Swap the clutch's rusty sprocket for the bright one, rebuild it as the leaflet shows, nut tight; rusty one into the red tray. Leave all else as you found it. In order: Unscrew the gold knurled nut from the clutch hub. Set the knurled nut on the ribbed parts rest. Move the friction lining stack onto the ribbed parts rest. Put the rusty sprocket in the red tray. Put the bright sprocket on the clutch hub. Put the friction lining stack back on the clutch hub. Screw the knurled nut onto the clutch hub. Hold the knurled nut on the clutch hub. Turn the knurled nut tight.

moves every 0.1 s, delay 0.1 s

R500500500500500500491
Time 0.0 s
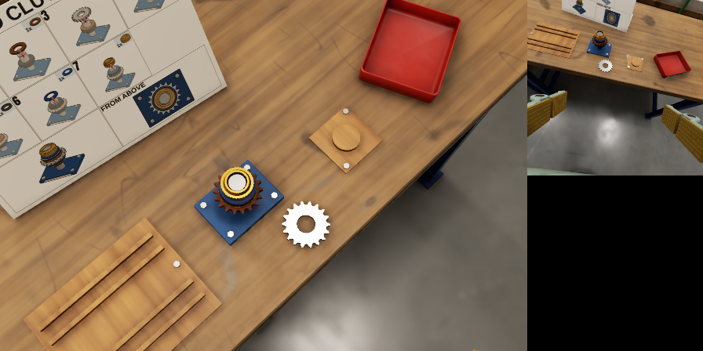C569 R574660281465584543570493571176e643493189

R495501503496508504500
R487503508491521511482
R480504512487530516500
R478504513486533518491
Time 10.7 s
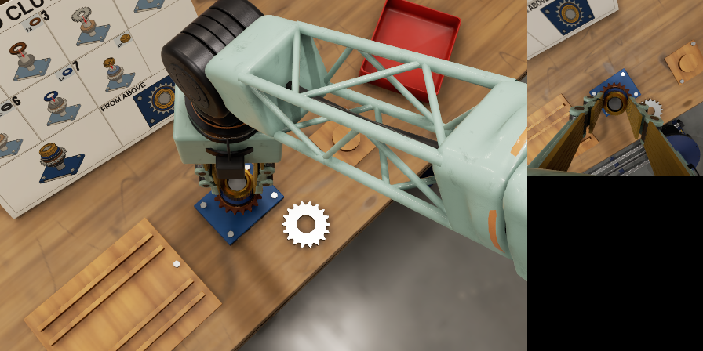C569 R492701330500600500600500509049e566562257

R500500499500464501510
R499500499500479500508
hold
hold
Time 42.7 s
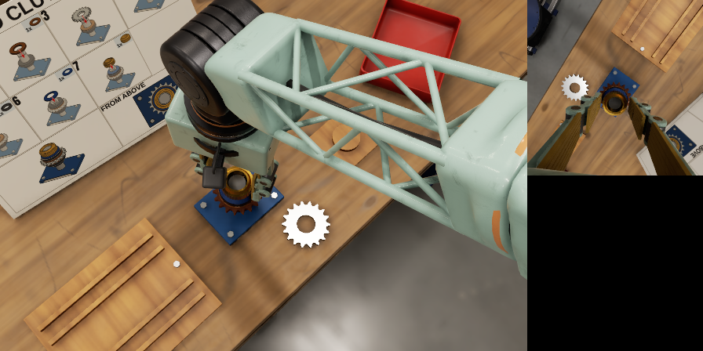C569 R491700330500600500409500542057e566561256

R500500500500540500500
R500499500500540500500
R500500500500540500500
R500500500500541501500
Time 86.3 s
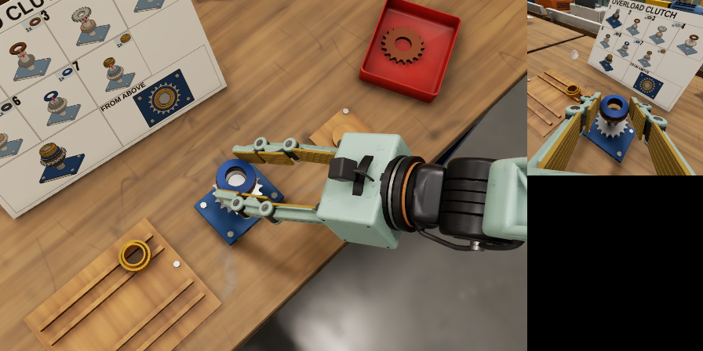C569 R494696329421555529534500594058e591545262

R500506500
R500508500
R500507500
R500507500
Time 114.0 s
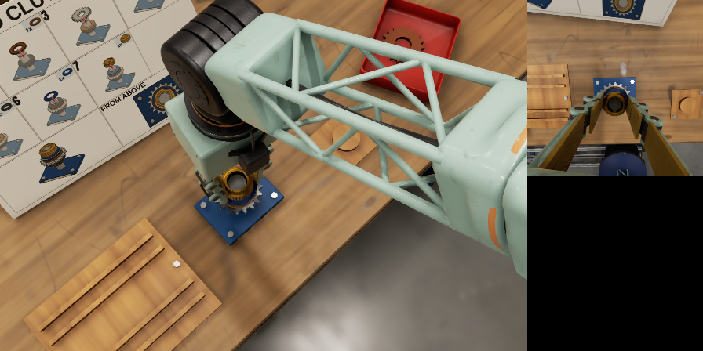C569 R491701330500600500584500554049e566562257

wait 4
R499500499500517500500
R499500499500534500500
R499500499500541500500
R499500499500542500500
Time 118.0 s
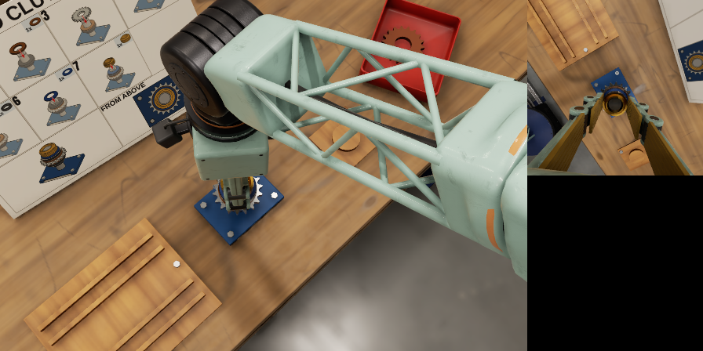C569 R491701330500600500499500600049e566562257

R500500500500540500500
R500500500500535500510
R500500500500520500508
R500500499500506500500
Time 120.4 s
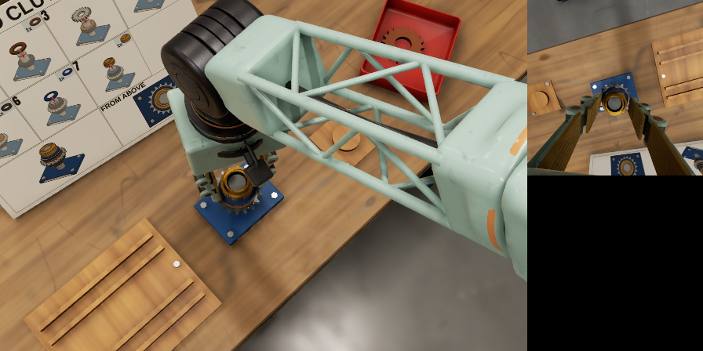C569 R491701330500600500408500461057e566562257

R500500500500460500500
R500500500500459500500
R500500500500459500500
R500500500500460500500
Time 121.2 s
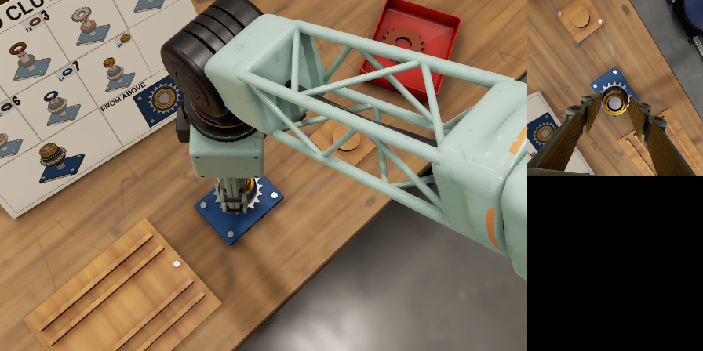C569 R491701330500600500507500400057e566562257

R500500500500460500500
R500500500500460500500
R500500500500460500500
R500500500500459500500
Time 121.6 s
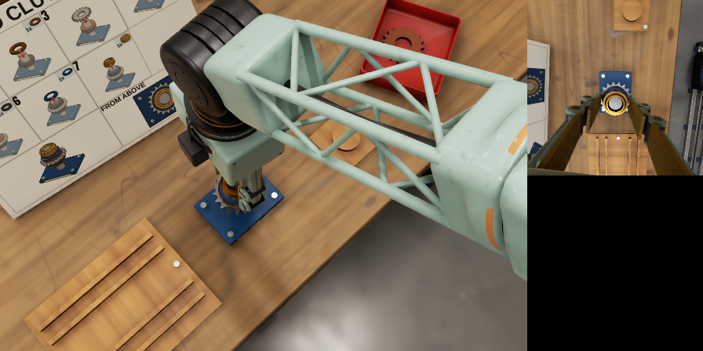C569 R491701330500600500563500423057e566562257

R500500500500459500500
R500500500500460500500
R500500500500460500500
R500500500500459501500
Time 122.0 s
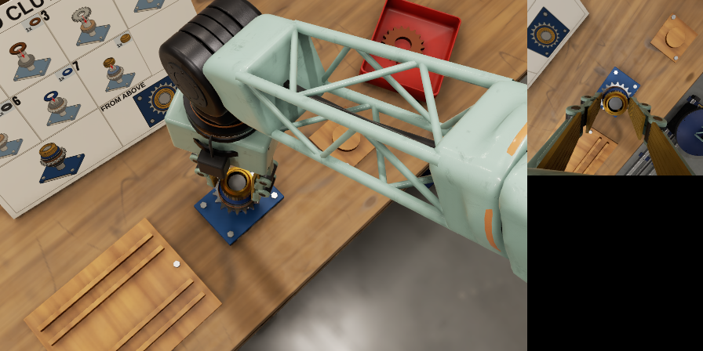C569 R491701330500600500596500473057e566562257

R500500500500459501500
R500500500500460500500
R499500500500460500500
R500500500500467500500
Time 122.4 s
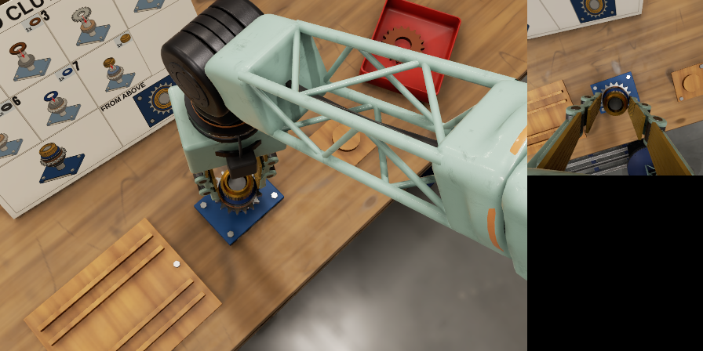C569 R491701330500600500594500534057e566562257

R501500500500483500500
hold
hold
R500500500500501500460
R500500500500501500460
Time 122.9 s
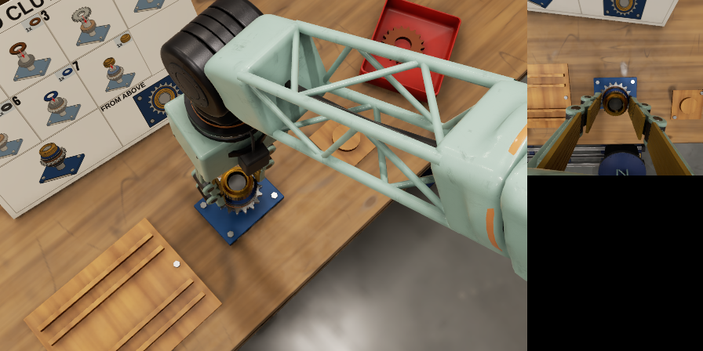C569 R491701330500600500584500555057e566562257

R500500500500500500460
R500500500500500500460
R499500499500500500490
R499500500500500500490
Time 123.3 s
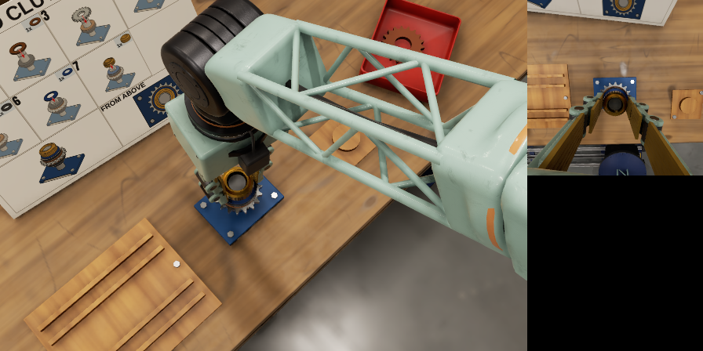C569 R491701330500600500584500555049e566562257

R499500500500500500490
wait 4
R499500499500517500500
R499500499500534500500
R499500499500541500500
R499500499500541500500
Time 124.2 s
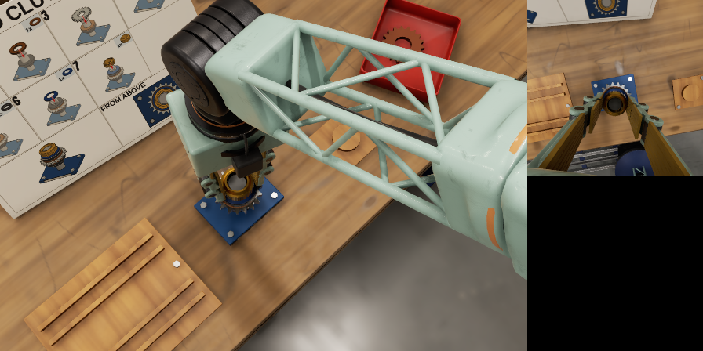C569 R491701330500600500595500532049e566562257

R499500499500541500500
R499500499500541500500
R499500499500542500500
R499500499500542500500
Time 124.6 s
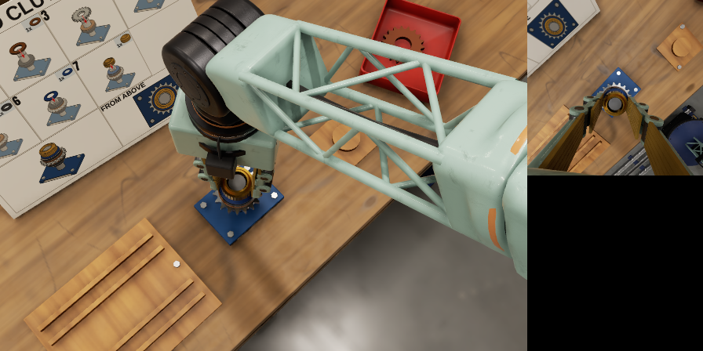C569 R492701330500600500596500472049e566562257

R498500499500541500500
R498500499499541500500
R498500500499541501500
R498500500499541501500
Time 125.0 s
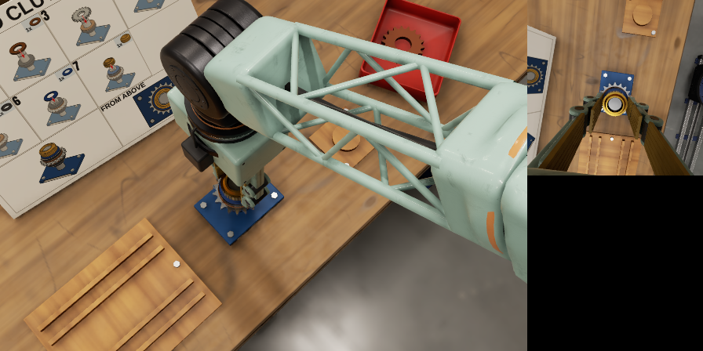C569 R492702330500600500562500421049e566562257

R498500500500541500500
R498500500500541500500
R498500500500542500500
R498500500500542501500
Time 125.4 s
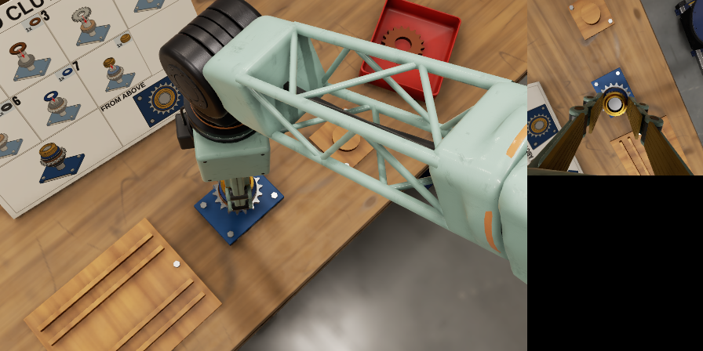C569 R492702330501600500505500400049e566562257

R498500500500541501500
R498500500500541501500
R498500500500541501500
R498500500500541501500
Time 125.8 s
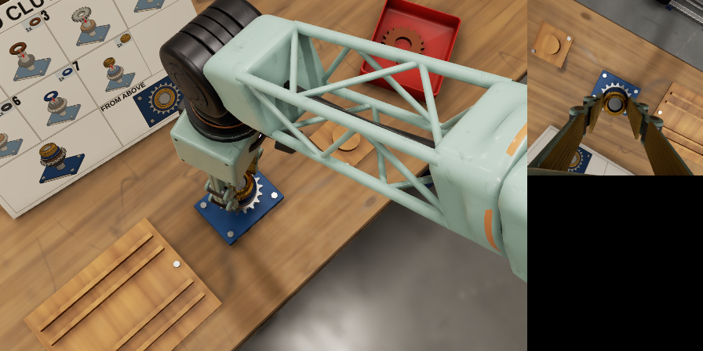C569 R492702330501600500446500416049e566562257

R498500500500541501500
R498500500500541500500
R498500500500542500500
R499500500501542500500
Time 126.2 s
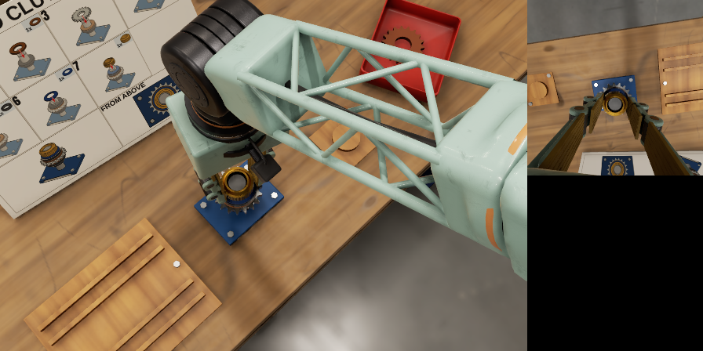C569 R492702330500600499407500463049e566562257

R499500500501541500500
R499500500500541500500
R499500500499541500500
R499500500500541500500
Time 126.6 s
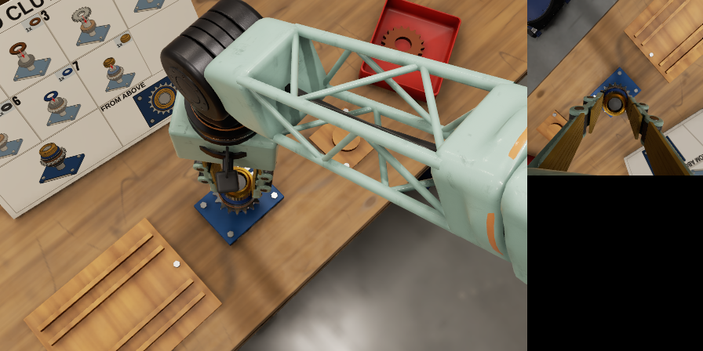C569 R492702330500600500403500524049e566562257

R499500500500541500500
R499500500500541500500
R499500500500541501500
R499500500500541500500
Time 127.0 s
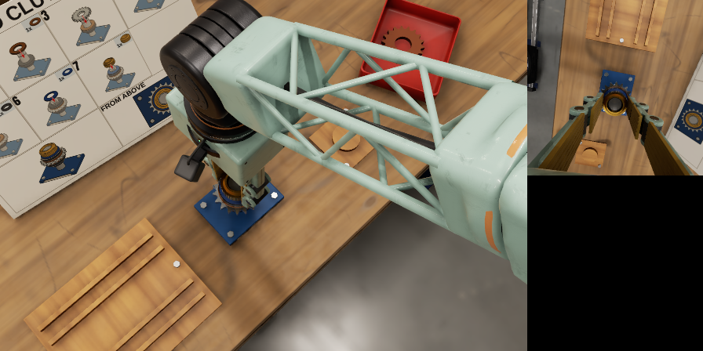C569 R491702330500600500435500576049e566562257

R499500500500541500500
R499500500500541501500
R499500500500541501500
R499500500500540500500
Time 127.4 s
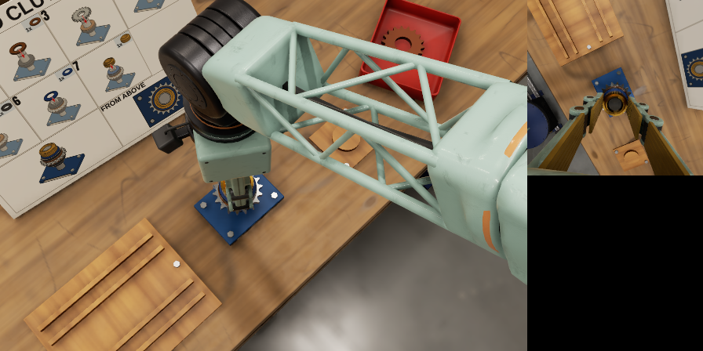C569 R491702330500600500491500600049e566562257

R499500500500540500500
R499500500500536500510
R499500500500521501508
hold
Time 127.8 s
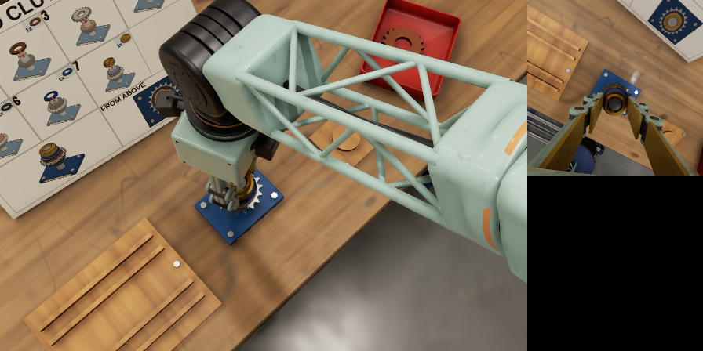C569 R491702330501600500548500588049e566563257

hold
R501500500500494500500
R501500500500479500500
R500500500500465500500
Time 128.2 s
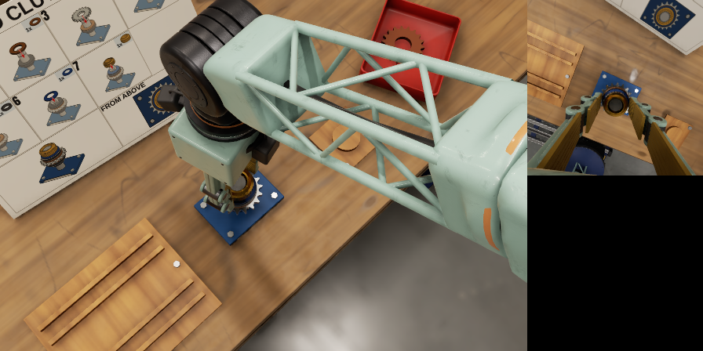C569 R491702330500600499552500585057e566563257

R500500500500460500500
R500500500500459500500
R500500500500459500500
R500500500500459500500
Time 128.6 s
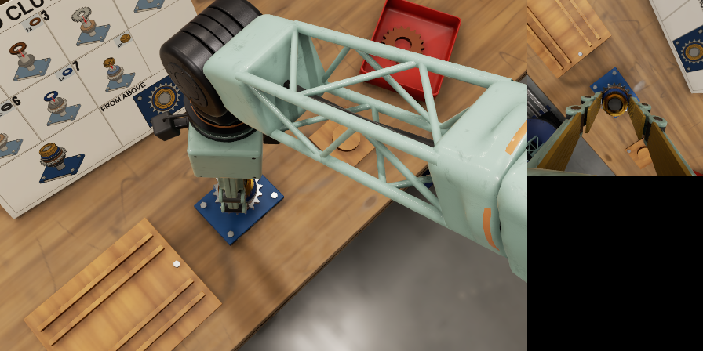C569 R491702330500600500496500600057e566563257

R500500500500460500500
R500500500500460501500
R500500500500459501500
R500500500500459500500
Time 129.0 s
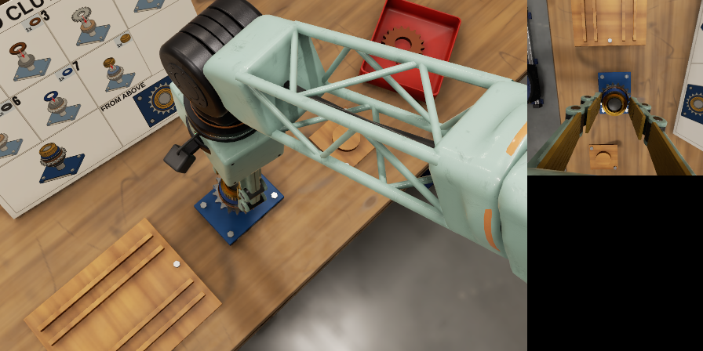C569 R491702330500600500439500579057e566562257

R500500500500460500500
R500500500500460500500
R500500500500460500500
R500500500500460500500
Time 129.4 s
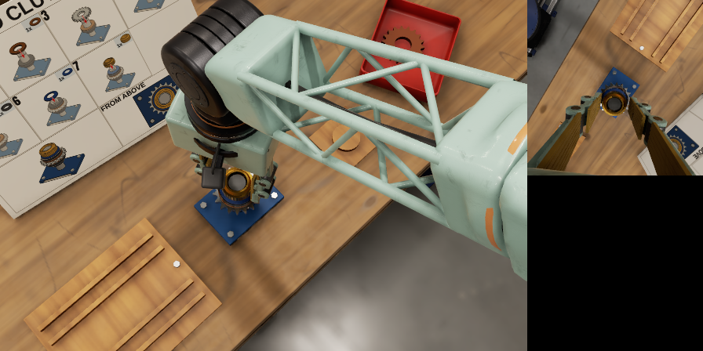C569 R491702330500600500407500536057e566562257

R500500500500459500500
R500500500500459500500
R500500500500460500500
R500501500500460500500
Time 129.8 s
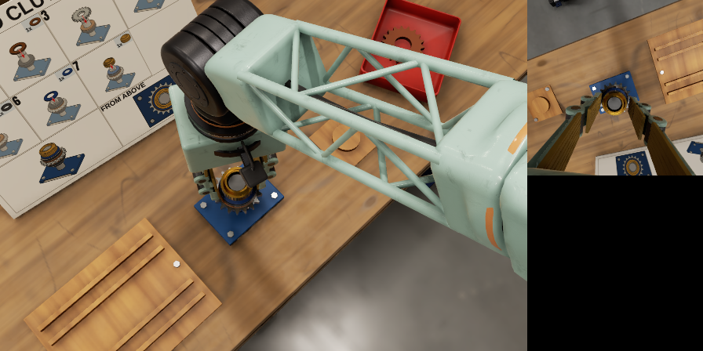C569 R491702330500600500405500468057e566562257

R500500500500459500500
R500500500500459500500
R500500500500460500500
R500500500500460500500
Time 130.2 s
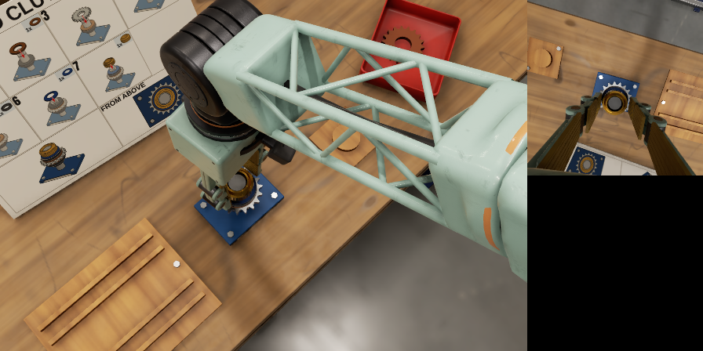C569 R491702330500600500442500419057e566563257

R500500500500460500500
R500500500500459500500
R500500500500459500500
R500500500500460501500
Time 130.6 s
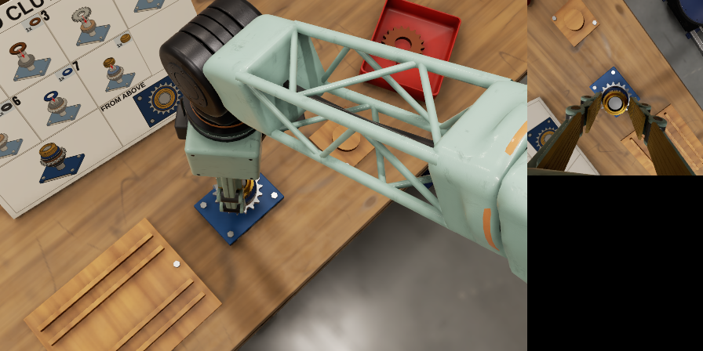C569 R491702330500600500499500400057e566563257

R500500499500460501500
R500500500500460500500
R500500500500459500500
R500500500500459500500
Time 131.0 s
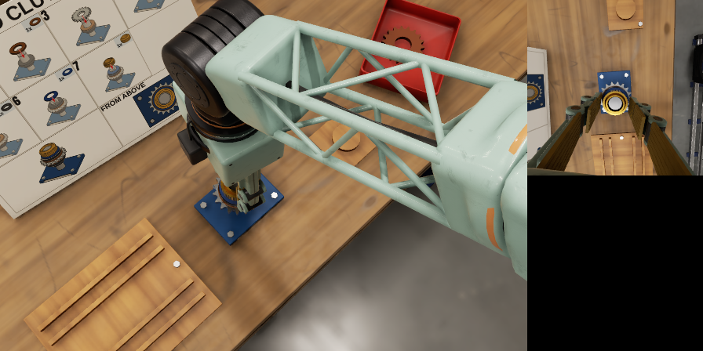C569 R491702330500600500557500418057e566562257

R500500500500460500500
R500500500500460500500
R500500500500460500500
R500499500500460500500
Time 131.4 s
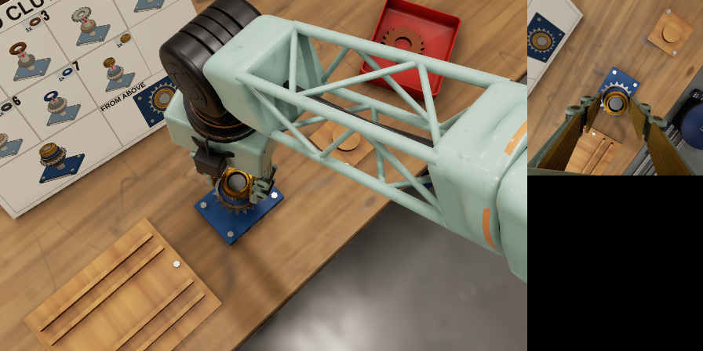C569 R491702330500600499594500466057e566563257

R500500500500459500500
R500501500500459501500
R500500500500460501500
R500500500500468500500
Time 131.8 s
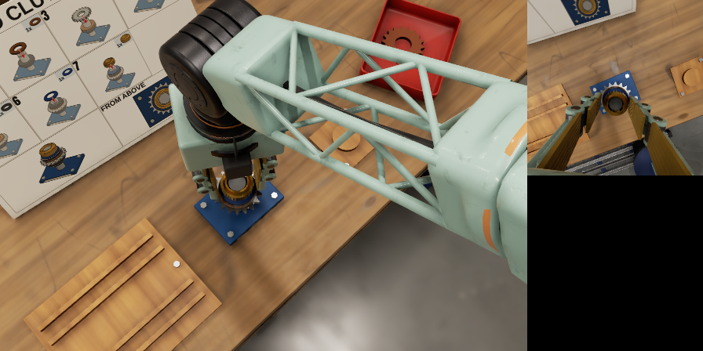C569 R491702330500600500596500527057e566562257

R500500500500483500500
hold
hold
R500500500500501500460
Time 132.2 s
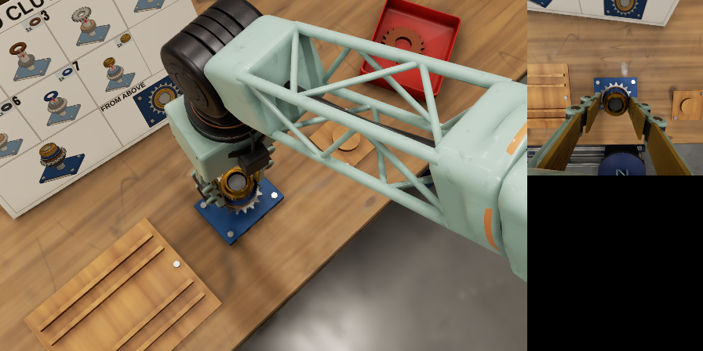C569 R491702330500600500583500555057e566562257

R500500500500501500460
R500500500500500500460
R499500499500500500490
R499500499500500500490
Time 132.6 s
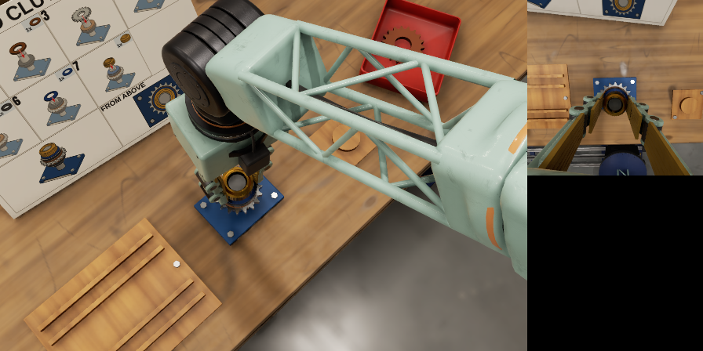C569 R491702330500600500584500555049e566562257

R499500499500500500490
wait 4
R499500499500517500500
R499500499500534500500
R499500499500541500500
R499500499500541500500
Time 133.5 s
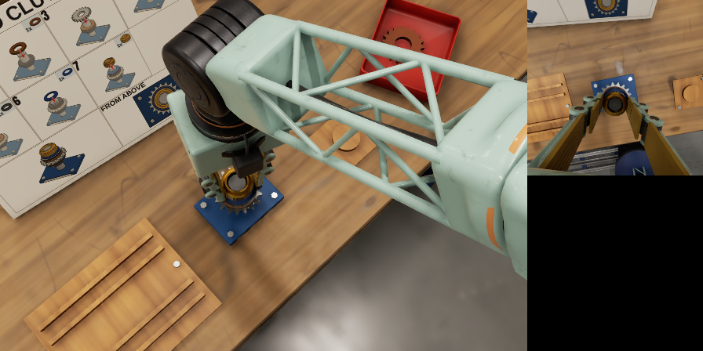C569 R491702330500600500595500533049e566562257

R499500499500541500500
R499500499500541500500
R499500499500541500500
R498500499500541500500
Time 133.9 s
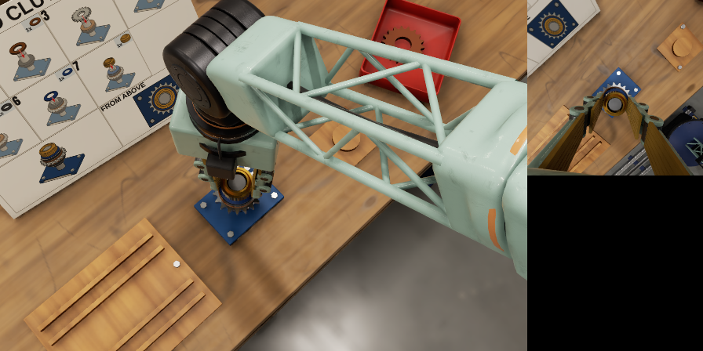C569 R492702330500600500596500472049e566562257

R498500499499541500500
R498500499499541500500
R498500500499541500500
R498500500500541500500
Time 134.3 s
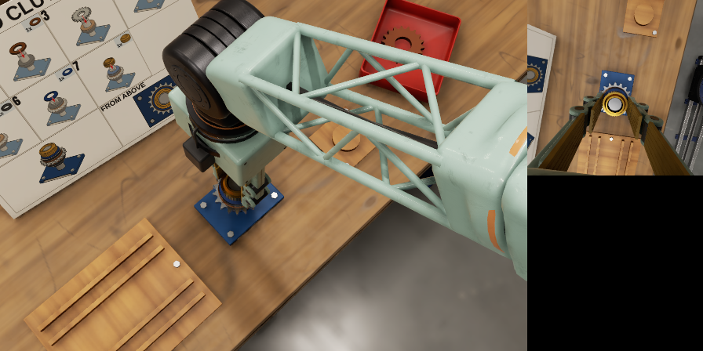C569 R492702330500600500562500422049e566562257

R498500500500541500500
R498500500499541501500
R498500500500541501500
R498500500500541501500
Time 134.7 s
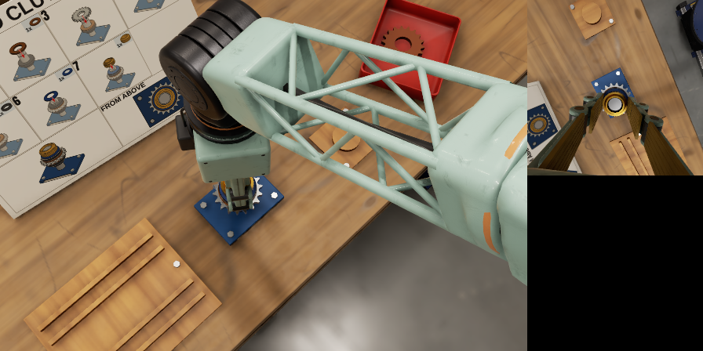C569 R492702330501600500514500401049e566562257

R498500500500541500500
R498500500500541501500
R498500500500541501500
R498500500500541501500
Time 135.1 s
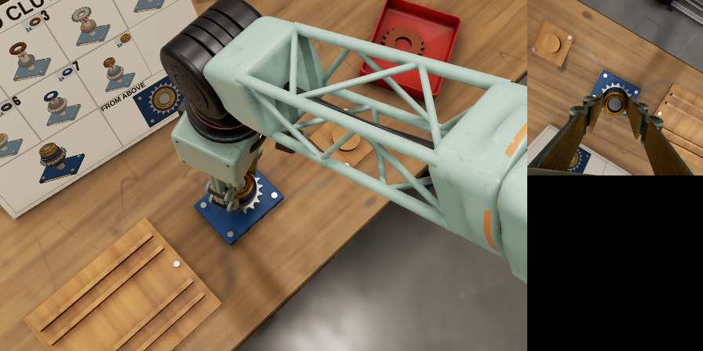C569 R492702330501600500447500415049e566562257

R498500500500541500500
R498500500500541500500
R498500500500541500500
R499500501500541500500
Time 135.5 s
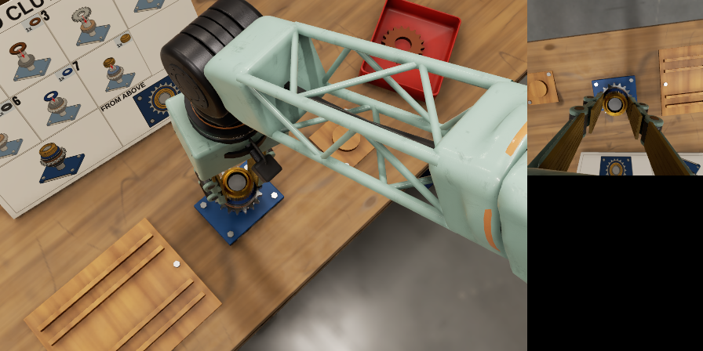C569 R492702330501600499408500461049e566563257

R499500501501542500500
R499500500501541500500
R498500500500541500500
R499500500500541500500
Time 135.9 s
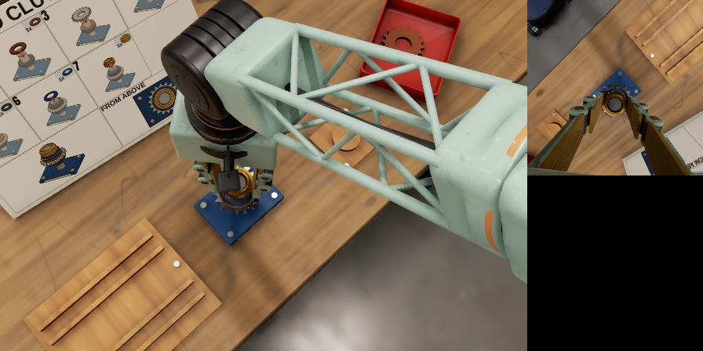C569 R491702330500600500402500521049e566562257

R499500501500541500500
R499500500500541500500
R499500500500541501500
R499500500500541501500
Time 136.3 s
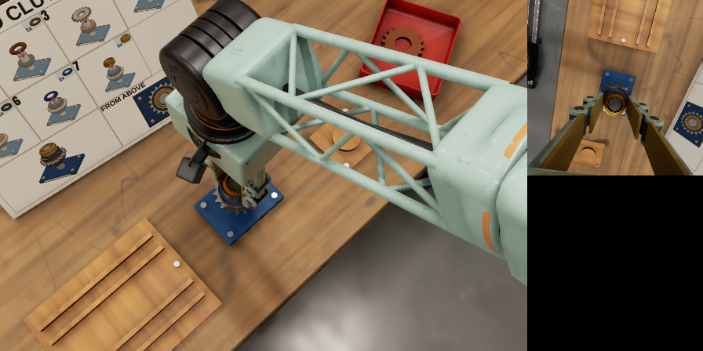C569 R491702330501600500432500573049e566562257

R500500500500541500500
R500499501499541499500
R500500500500541500500
R501500500501539500500
